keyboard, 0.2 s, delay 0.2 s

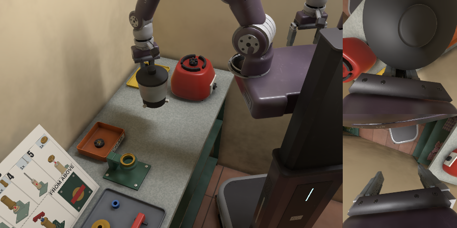R 475 619 981, 0 100 0, -99 0 -12, 94. L -113 695 908, 3 99 -13, -95 -1 -30, 22. Base. Camera 899, -2 71 71, 100 4 0

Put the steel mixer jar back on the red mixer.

L> d28 r12 w31 e7 x22
